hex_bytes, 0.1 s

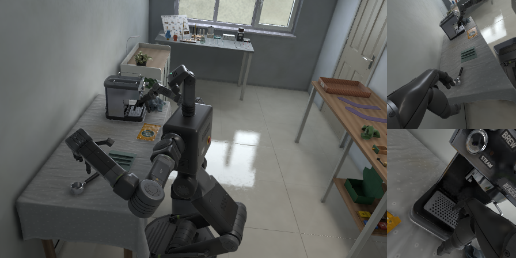R -286 1085 1944, -8 100 0, -100 -8 -1, 68, tips 15 -12 123, 15 99 125, 6 43 74, -10 40 66, -21 39 59. L -348 798 931, 0 100 0, 29 0 -96, 45, tips 15 -17 124, 24 -76 125, 6 -77 126, -10 -40 66, -21 -39 60. Base. Camera 1887, 5 53 85, 100 -10 0

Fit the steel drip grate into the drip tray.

7F581B7FF800800800541800800800800800800800800800800800800800800800800800800800800800874800800800800800800800800800800800800800800800800800800
